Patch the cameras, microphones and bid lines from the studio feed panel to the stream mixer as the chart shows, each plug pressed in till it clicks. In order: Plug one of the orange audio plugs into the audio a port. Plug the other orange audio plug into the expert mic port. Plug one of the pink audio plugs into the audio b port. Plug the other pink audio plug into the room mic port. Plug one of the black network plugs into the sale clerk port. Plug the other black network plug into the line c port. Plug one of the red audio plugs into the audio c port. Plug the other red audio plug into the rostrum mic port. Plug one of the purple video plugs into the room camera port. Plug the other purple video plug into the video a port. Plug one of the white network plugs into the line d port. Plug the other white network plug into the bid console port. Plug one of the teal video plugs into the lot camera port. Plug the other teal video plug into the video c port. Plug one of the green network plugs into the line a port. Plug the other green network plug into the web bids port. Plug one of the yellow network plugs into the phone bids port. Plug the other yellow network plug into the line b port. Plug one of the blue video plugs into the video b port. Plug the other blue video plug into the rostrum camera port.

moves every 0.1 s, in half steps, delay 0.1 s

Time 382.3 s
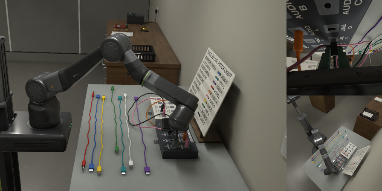C523 R537681590493564576400500491015e475588584

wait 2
R498502502
R498504502
R498508502
R498514504
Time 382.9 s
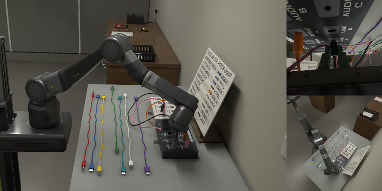C523 R537682590493564576400500491015e475589583

R498516504
R498520504
R498518504
R498514504
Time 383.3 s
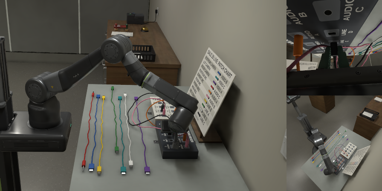C523 R537683590493564576400500491015e476589583

hold
hold
R498508504
R498502502498500502512
hold
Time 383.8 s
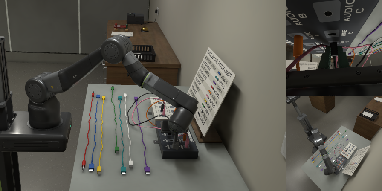C523 R537683590493564576400500491015e476590583

R498500502
hold
hold
hold
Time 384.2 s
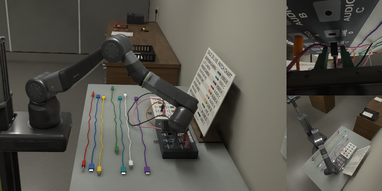C523 R537683590493565576400500491027e476589584

R499490490
R500478478500500500500
R501456466486500499500
R501434460470500497500
R501414462450500496500
